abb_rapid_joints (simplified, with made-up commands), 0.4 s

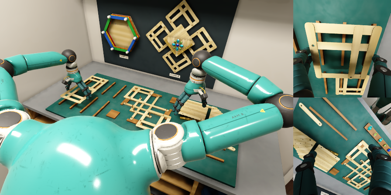R joints 109 106 -67 123 112 -93 -69, 389 -342 987, 1 2 -100, -40 92 1, 126, tips 0 -75 146, 12 74 147, -12 74 147. L joints 113 70 -88 85 -79 81 108, 581 277 879, 1 1 -100, 35 94 1, 126, tips 0 83 141, 12 -81 141, -12 -81 142. Torso joints 395. Base. Camera -244 -191 1507, 80 6 -60, 9 -100 2
T_ROB_R: MoveAbsJ [108.6,106.0,-66.6,123.4,111.6,-92.9,-68.6], v10, fine, tool0;
T_ROB_R: g_MoveTo 126.1;
T_ROB_R: Set_thumb [0.0,-74.9,145.6];
T_ROB_R: Set_index [11.5,73.7,146.7];
T_ROB_R: Set_middle [-11.5,73.7,146.7];
T_ROB_L: MoveAbsJ [113.1,69.9,-88.0,84.9,-79.1,81.1,107.9], v10, fine, tool0;
T_ROB_L: g_MoveTo 126.1;
T_ROB_L: Set_thumb [0.0,83.0,140.6];
T_ROB_L: Set_index [11.5,-81.4,141.5];
T_ROB_L: Set_middle [-11.5,-81.5,141.8];
Set_torso [395.0];
Set_base [0.0,0.0,0.0];

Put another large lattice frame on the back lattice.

T_ROB_R: MoveAbsJ [108.1,105.9,-67.0,123.5,111.3,-92.4,-68.6], v10, fine, tool0;
T_ROB_R: Set_index [11.5,73.6,146.8];
T_ROB_R: Set_middle [-11.5,73.6,146.8];
T_ROB_L: MoveAbsJ [115.7,61.1,-88.1,90.9,-79.4,80.1,122.9], v300, fine, tool0;
T_ROB_L: Set_thumb [0.0,78.8,142.5];
T_ROB_L: Set_index [11.5,-77.6,143.2];
T_ROB_L: Set_middle [-11.5,-78.2,143.4];
Set_torso [397.7];
Set_base [-0.1,0.0,0.0];
